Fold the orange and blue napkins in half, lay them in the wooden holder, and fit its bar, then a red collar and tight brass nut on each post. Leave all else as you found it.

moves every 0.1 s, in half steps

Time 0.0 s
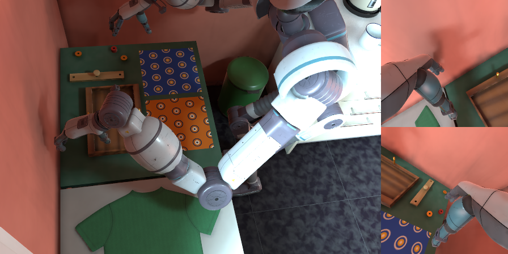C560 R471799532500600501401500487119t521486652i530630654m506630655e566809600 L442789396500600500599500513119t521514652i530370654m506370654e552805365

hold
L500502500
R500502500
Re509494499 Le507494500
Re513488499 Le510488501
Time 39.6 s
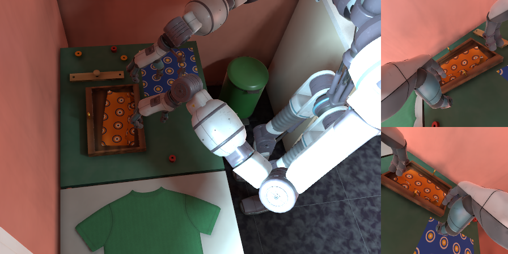C560 R491810484500600500401500484065t521515653i530600654m506601655e593764572 L498809433500600500599500516064t521485653i530400655m506399654e602778355

R567498552496500527500 L570496553496500527500e549528502
R574500560495500529500e606462587 L578498562495500529500e552530507
R580502565493502530500e594430599 L582500569493500530500e556532517
R580504570493502530500e574400604 L581502571495500529500e555532526
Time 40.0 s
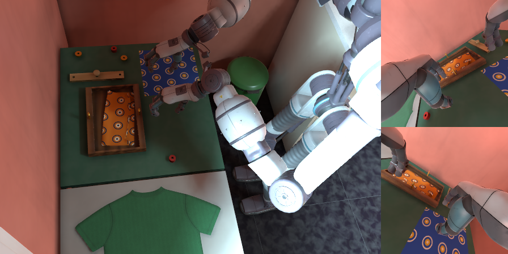C560 R506810497478597497404478485065t521515653i530600654m506601655e613755590 L513809446479598497596522516064t521485653i530400655m506399654e613784357

R580510572496500527500e557384596 L580508572494500528500e551530531
R579516571496500524500e543384582 L576512575495500525500e548530538
R575514568496500524500e530388566 L573512577496500524500e544526543
R575518568496500524500e529402553 L574516574495500522500e541526542
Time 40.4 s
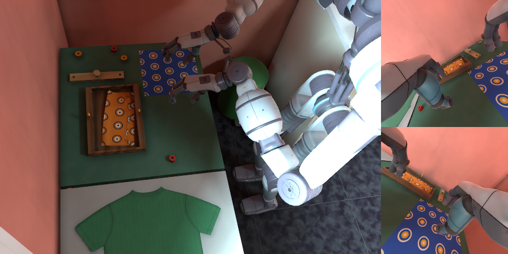C560 R519811509462592494409462486065t521515653i530600654m506601655e623732608 L526810460463593494592537515064t521485653i530400655m506399654e623791365

R574516571495500522500e535418539 L574516574495500522500e538522544
R578520573497500521500e538432530 L574518574495500522500e539522546
R576518575498500523500e532442524 L572514575496500524500e537520550
R574520574496502524500e524454518 L575518576495500522500e535518551
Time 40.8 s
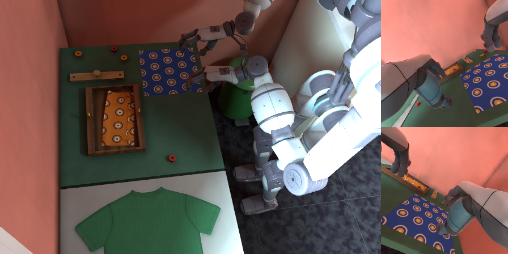C560 R537815526446584491418445486065t521515653i530600654m506601655e630716615 L543813477446584491583554514064t521485653i530400655m506399654e631795375

R570528572496502524500 L573522577495502522500e532516553
R568536568497500525500 L571528573496500524500e530512554
R563554562497500528500 L567546567496500527500e526510552
R552564555495502529500 L557562559495500529500e521508551
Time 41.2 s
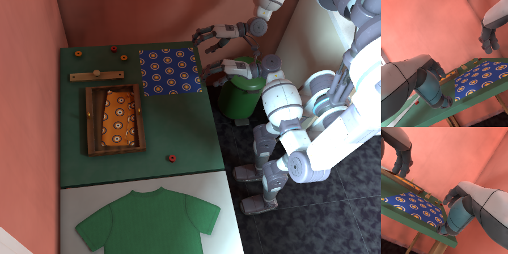C560 R550822538431571488430430488065t521515653i530600654m506601655e636714616 L557820492431572489571570512064t521485653i530400655m506399654e638798386

R539576542496502527500 L543580544494500528500e513506546
R521574529496502524500 L526582533496502527500e506502543
R495564515497502518500e524580463 L497568518497502518500e494498535
R475550506499500513500e504566469 L475552506498500511500e484498527
